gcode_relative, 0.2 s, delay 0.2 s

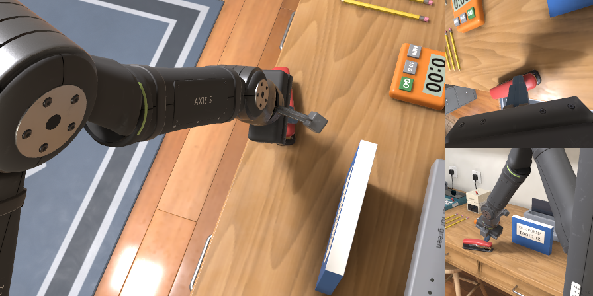R 267 586 57, 27 42 -87, 17 -91 -38, 0. Camera 350 126 888, -19 40 -90, 94 33 -5

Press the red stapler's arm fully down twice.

G91 G1 X-1.1 Y3.0 Z11.0 A0.0 B0.0 C0.0 S0.3
